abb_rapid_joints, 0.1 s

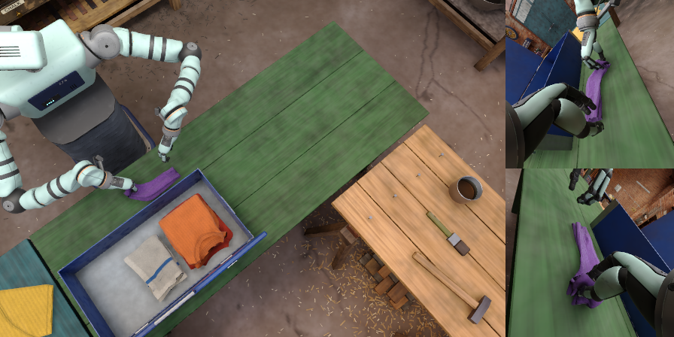R joints 57 34 -46 113 62 -87 56, 505 -9 19, 6 5 -100, 75 66 7, 4, tips 12 27 106, 17 43 106, 3 43 106. L joints 51 63 -29 115 105 -81 13, 499 180 77, 0 0 -100, -48 88 0, 24, tips 13 -21 104, 18 -58 106, 3 -58 105. Torso joints 158. Base. Camera 1084 82 1470, -23 21 -95, 63 77 2
T_ROB_R: MoveAbsJ [56.8,34.5,-45.9,113.1,62.3,-86.8,55.5], vmax, fine, tool0;
T_ROB_R: g_MoveTo 3.8;
T_ROB_R: Set_thumb [12.3,26.5,105.7];
T_ROB_R: Set_index [17.5,42.7,105.5];
T_ROB_R: Set_middle [2.9,43.1,105.6];
T_ROB_L: MoveAbsJ [50.6,62.8,-28.7,114.8,104.6,-81.4,12.9], vmax, fine, tool0;
T_ROB_L: g_MoveTo 24.2;
T_ROB_L: Set_thumb [12.6,-21.1,104.2];
T_ROB_L: Set_index [18.2,-57.7,105.8];
T_ROB_L: Set_middle [3.5,-58.1,105.0];
Set_torso [157.8];
Set_base [0.0,0.0,0.0];

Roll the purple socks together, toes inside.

T_ROB_R: MoveAbsJ [54.6,35.1,-44.9,115.1,58.6,-83.4,54.3], vmax, fine, tool0;
T_ROB_R: g_MoveTo 0.0;
T_ROB_R: Set_thumb [14.6,52.5,95.8];
T_ROB_R: Set_index [16.1,27.8,98.4];
T_ROB_R: Set_middle [4.2,35.8,101.0];
T_ROB_L: g_MoveTo 24.0;
T_ROB_L: Set_thumb [12.5,-20.9,104.2];
T_ROB_L: Set_index [18.1,-57.6,105.7];
T_ROB_L: Set_middle [3.5,-58.2,105.3];
Set_base [0.0,0.1,0.0];
